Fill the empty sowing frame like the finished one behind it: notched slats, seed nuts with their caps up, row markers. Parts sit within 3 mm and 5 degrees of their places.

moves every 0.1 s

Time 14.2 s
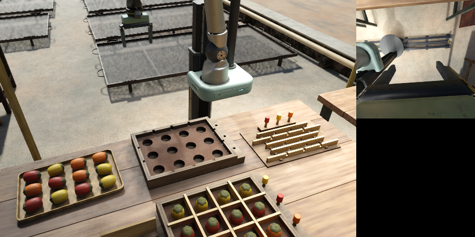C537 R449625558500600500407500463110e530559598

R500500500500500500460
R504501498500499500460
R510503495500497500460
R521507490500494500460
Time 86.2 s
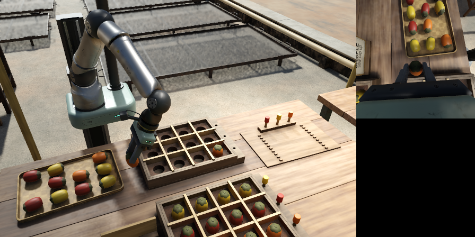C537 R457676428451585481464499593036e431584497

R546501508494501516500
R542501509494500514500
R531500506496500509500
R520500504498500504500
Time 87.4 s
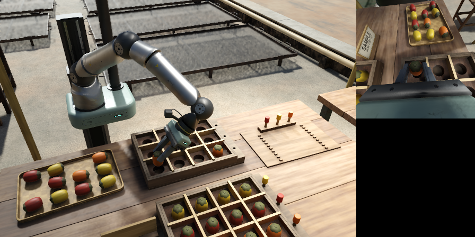C537 R477678432434570475465500594036e451602498

R500529500
R500524500
R500515500
R500508500
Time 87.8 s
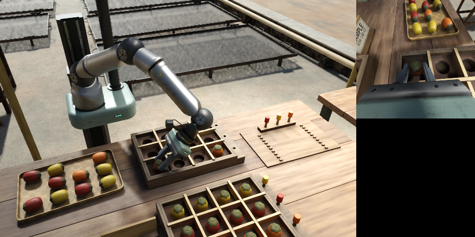C537 R477689432433570475465499594036e453607496

R500504500500500500510
R500501500500500500507
hold
hold
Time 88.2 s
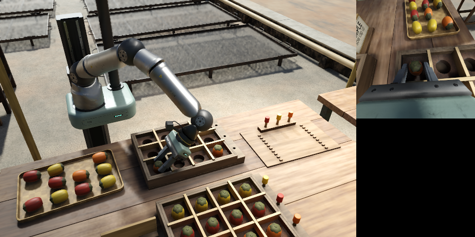C537 R477690432433570475465499594043e454608496

hold
hold
R500494500
R499486500
R494478498
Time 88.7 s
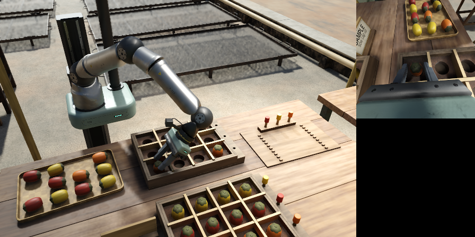C537 R477687432433570475465500594043e453606497

R485474495
R470481491e480476498
R458494487500500500506e476477495
R453502485500499500500
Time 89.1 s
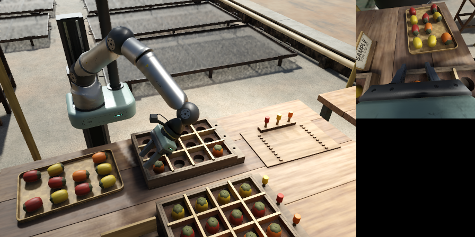C537 R463681427433570475464500593049e445597496

R453505486
R453506486
R453507485
R453506485500500499500
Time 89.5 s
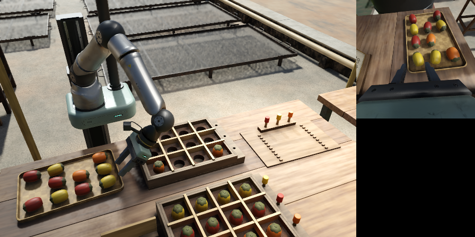C537 R442683420433570475464500593049e437591494

R454507486
R456507487
R461506488
R471503491e487496494
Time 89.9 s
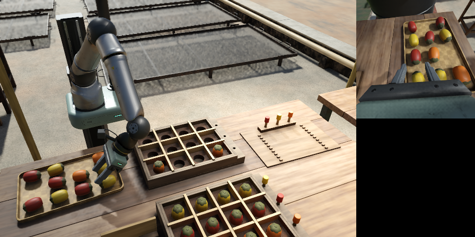C537 R424686415434571475464500593049e430587492

R482502494
R492502497
hold
hold
hold
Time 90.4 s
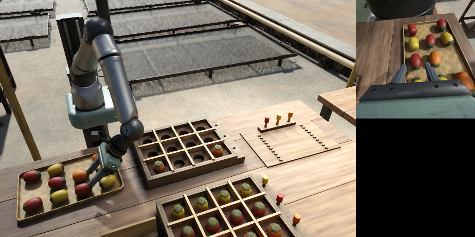C537 R421686413434571475464500593049e428587490

R497505499
R494512498
R492519497
R492523497
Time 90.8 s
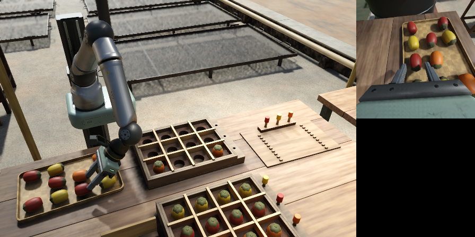C537 R418691413434571475464500593049e428589488

R494520498
R497514499500501500500
R499506499
R499502499
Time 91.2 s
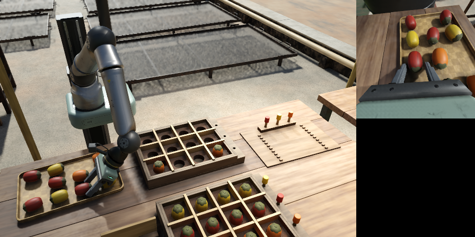C537 R417698412434571475465500594049e430593485

hold
R500500500500500500482
hold
hold
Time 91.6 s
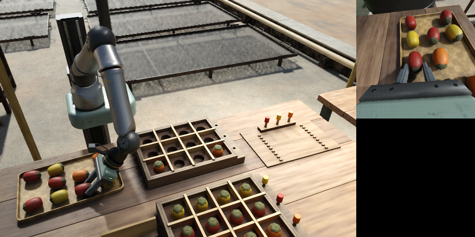C537 R417698412434571475465500594036e430593485

hold
R500500500500500500494
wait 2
R500492500500500499500
R501483501500500498500
R503472502502500493500
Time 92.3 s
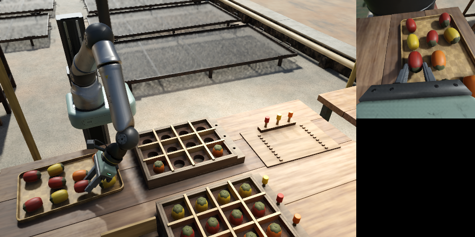C537 R417693412436573475465500593036e428590487

R507464504505500488500
R516461509506500484500
R525465514506500483500
R533474519507500483500
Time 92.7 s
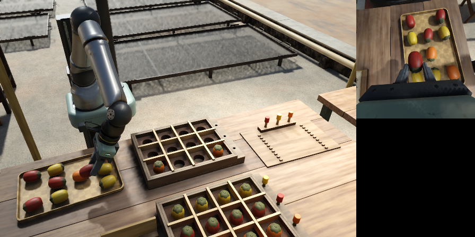C537 R424679416452586481464500593036e417579494

R538483521507500482500
R541491522507500482500
R542497523506500482500e488493505
R543500524506500482500
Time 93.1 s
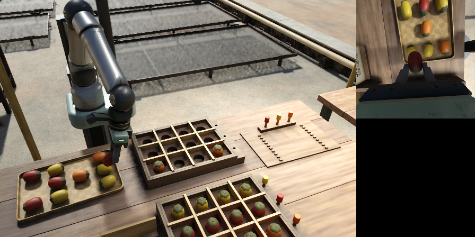C537 R441674426477597491464500593036e411574498

R542500524507500482500
R542500524507500482500
R542501523507500482500
R542501524507500482500
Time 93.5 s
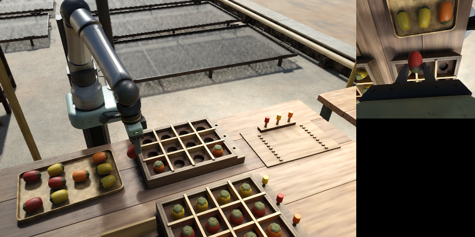C537 R461674438507600503464500593036e408572499

R542501524507500482500
R542500523506500482500
R542501523506500482500
R542501524507500482500
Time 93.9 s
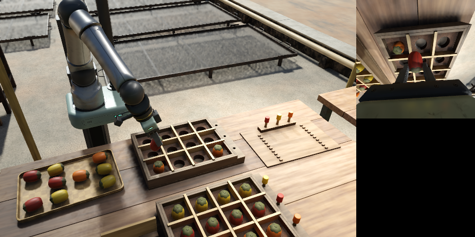C537 R478674447530595511464500593036e406573498

R542501524507500482500
R542501523507501482500e493508484
R542501523507501482500
R540502523506500482500
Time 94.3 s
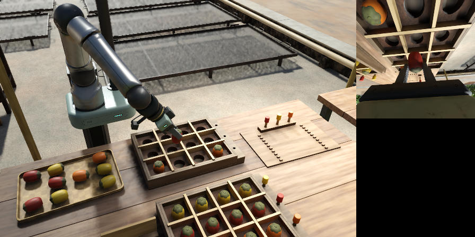C537 R498674459556580521465500594036e404576492

R538504522505500484500
R528505516504500490500
R517506510502500495500
R508504505
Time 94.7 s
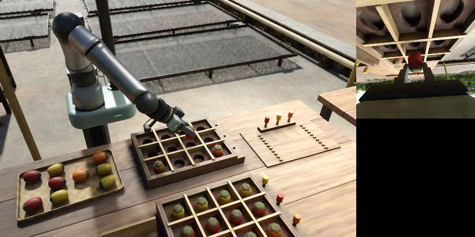C537 R509676466566571525465500594036e404581485

R503502501
hold
hold
R499508500500500501500
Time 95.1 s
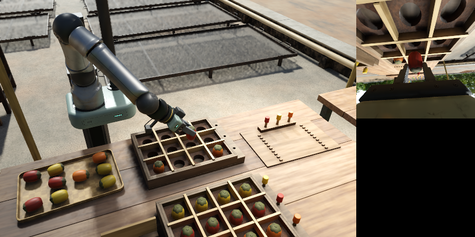C537 R509676466566571525465500594036e405581484

R500517500500500502500
R500526500
R500530500499500501500
R500525500500500501500
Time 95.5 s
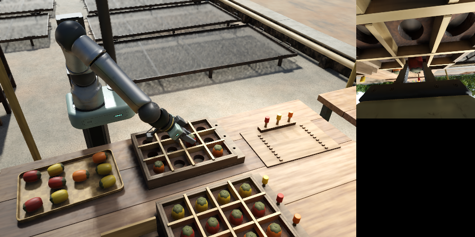C537 R509688466564572525464500593036e407586480

R500516500
R499508500
R500504500500500500510
R500501500500500500507
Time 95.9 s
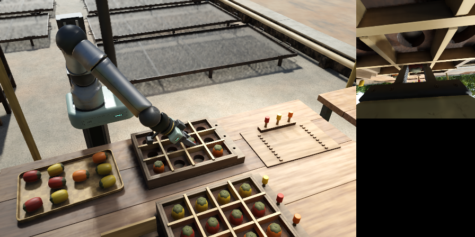C537 R509691466564572525464499593044e408589477

hold
R500500500
hold
hold
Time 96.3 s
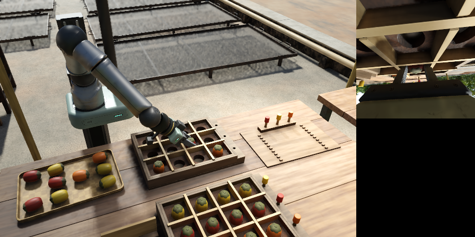C537 R509691466564572525464499593043e408589477

hold
R500493500
R499485500499500502500
R494477498498500507500
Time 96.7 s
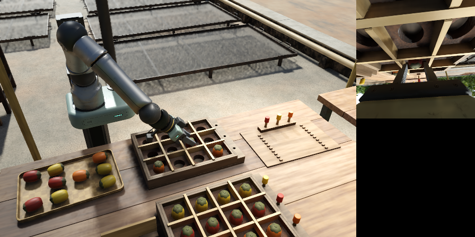C537 R509688466563573524465499593043e408587480

R487474495496500511500
R475481491495501515500
R464491487495501518500
R460498484495501518500
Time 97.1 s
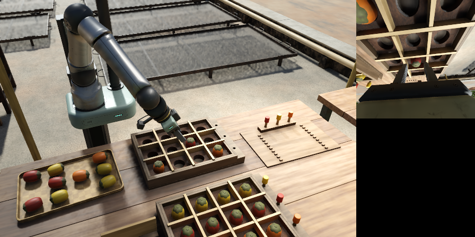C537 R499680462547586519465499594043e412576494

R459501484494501518506e502492516
R459503485494501518500
R459504485495501518500
R459504485495501519500
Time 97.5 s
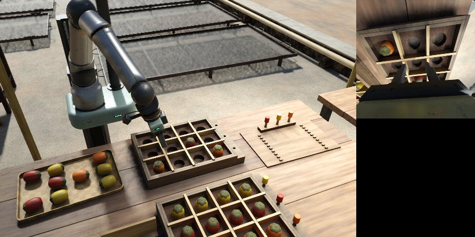C537 R479681454519598509468498595049e413573501

R459504484494501519500
R460504485494501518500
R459505485495501518500
R459505485495500519500
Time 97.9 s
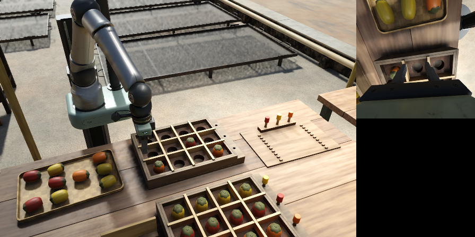C537 R461682447492600500470498595049e416573503

R459505485494500519500
R460504485494501518500
R460504485495501518500
R460504485495501518500
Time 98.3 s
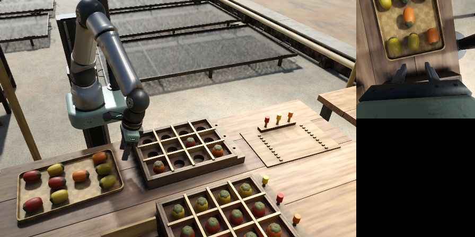C537 R445684441469595493471498596049e420574504

R460504485494501518500
R460504485494501518500e510508493
R460504485495501518500
R460504485495501518500
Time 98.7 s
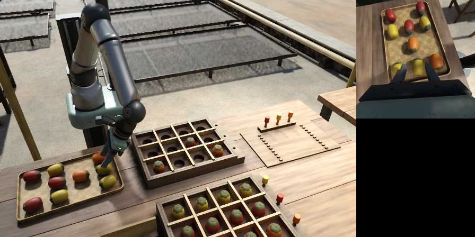C537 R425685433442580485474499596049e424578501

R463504487495500516500
R471503490497500511500
R481501493498500505500
R491500497
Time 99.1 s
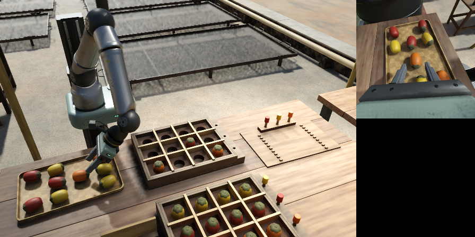C537 R415686429432571482474500597049e428581498

hold
R500500500
hold
R500502500
R497506499
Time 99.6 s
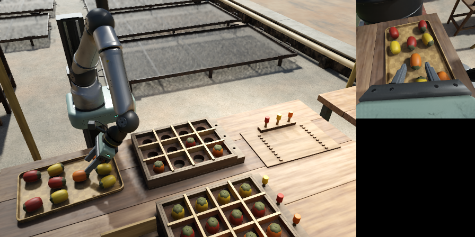C537 R414687428432571481474500596049e428581498

R494512498500501500500
R492519497
R492523497
R493520498
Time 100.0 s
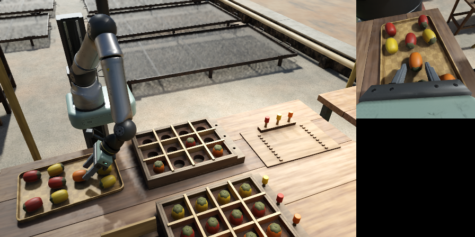C537 R411694427432571482475500597049e430585495

R495514499
R498507500
hold
hold
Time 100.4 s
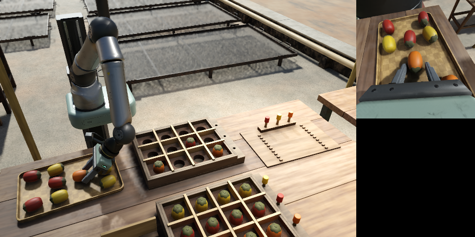C537 R410698427432571482475500597049e431587493

R500500500500500500482
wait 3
R500500500500500500494
hold
hold
R500493500
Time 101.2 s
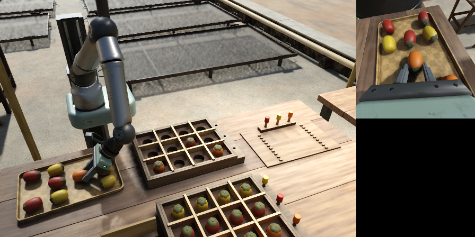C537 R410698427432571482475500597036e431587493

R501484500501500498500
R502473500502500492500
R505466500504500487500
R512463502505499484500
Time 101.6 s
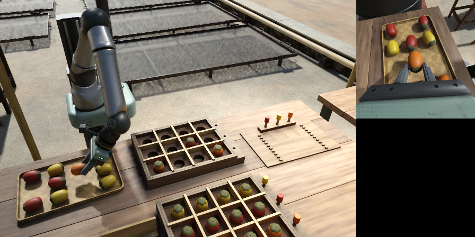C537 R411689427438576484474500597036e422579497

R519465502505499483500
R527471503506499482500
R533478504506499482500
R537485505505499482500
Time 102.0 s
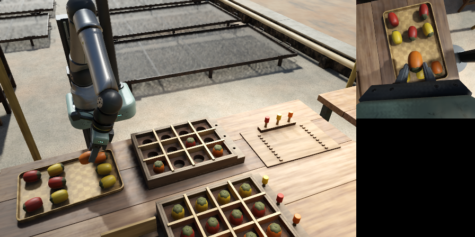C537 R422674429463592491472498596036e411571503

R540491505505499482500
R541496505506499482500
R541499505506499482500
R540500505506499482500
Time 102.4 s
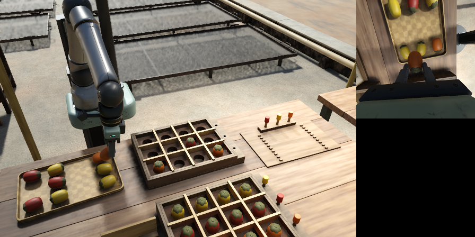C537 R438672431486599498471498596036e409571502

R541501505505499482500e492503490
R541501505505499482500e492504489
R541500505506499481500
R541500505506499481500
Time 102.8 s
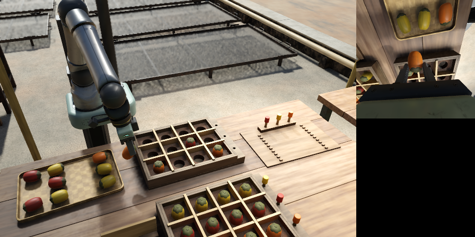C537 R458672434516598508468497595036e406573498

R541501505505499482500
R541501505505499482500
R541501505506499482500
R541501505506499482500
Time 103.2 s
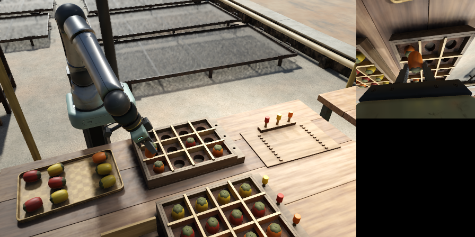C537 R476672437542589517466498594036e405576491

R541502506505500482500
R540505505505500482500
R536507505505499483500
R526509503503499489500
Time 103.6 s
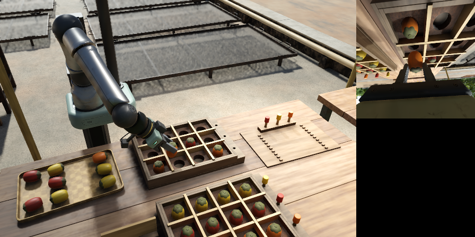C537 R493673439563574524464499593036e404583482

R516510502501500495500
R507506502
hold
R500500500
